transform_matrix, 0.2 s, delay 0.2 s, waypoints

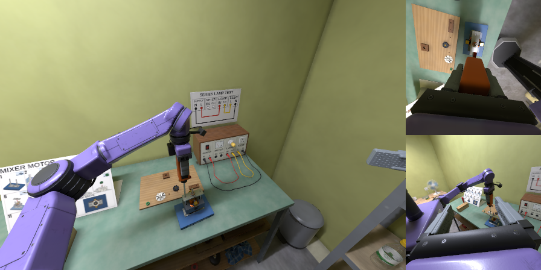R 322 -211 1365, 20 98 -7, 98 -20 1, 94. L 520 183 1131, 0 0 -100, -82 -57 0, 46. Base. Camera 139 20 1510, 85 19 -50, 22 -98 0
right matrix: 0.008 0.979 0.205 0.322 0.070 -0.205 0.976 -0.211 0.998 0.006 -0.070 1.365; gripper: 0.094
left matrix: 0.568 -0.823 -0.001 0.520 -0.823 -0.568 0.004 0.183 -0.003 -0.001 -1.000 1.131; gripper: 0.046
base: 0.000 0.000 0.000

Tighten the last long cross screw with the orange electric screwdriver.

right matrix: 0.008 0.979 0.205 0.322 0.070 -0.205 0.976 -0.211 0.998 0.006 -0.070 1.364
left matrix: 0.569 -0.822 0.000 0.519 -0.822 -0.569 0.004 0.182 -0.003 -0.002 -1.000 1.125; gripper: 0.036
